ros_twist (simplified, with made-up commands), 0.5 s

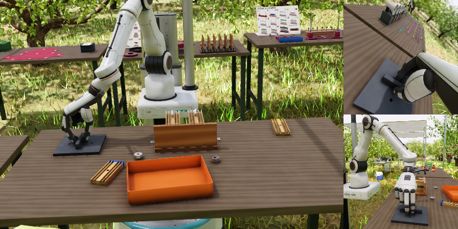R 533 -307 37, 1 -1 -100, 0 -100 1, 18, tips 21 47 177, 34 87 179, 9 87 178, -14 59 80, -31 59 73. Base. Camera 2033 118 667, -94 -3 -34, -2 100 -5

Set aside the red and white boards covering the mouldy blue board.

twist: {linear: {x: -0.001, y: 0.003, z: 0.001}, angular: {x: 0.00, y: 0.00, z: 0.00}}
gripper: {position: 0.036}
thumb: {thumb_x: 0.000, thumb_y: -0.011, thumb_z: 0.000}
index: {index_x: 0.000, index_y: 0.009, index_z: -0.002}
middle: {middle_x: 0.000, middle_y: 0.007, middle_z: 0.000}
ring: {ring_x: 0.000, ring_y: -0.005, ring_z: 0.021}
little: {little_x: 0.003, little_y: -0.008, little_z: 0.016}
cmd_vel: {linear: {x: 0.000, y: 0.000}, angular: {z: 0.000}}
